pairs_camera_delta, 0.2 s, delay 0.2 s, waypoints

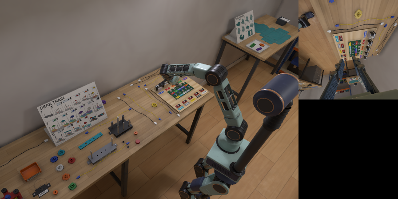R 191 -112 1700, 32 25 91, -76 -50 40, 32. Base. Camera 1384, 9 -70 -71

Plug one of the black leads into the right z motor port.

position x=-67 y=-16 z=+75 rotation rx=+4.8 ry=-22.4 rz=-22.5
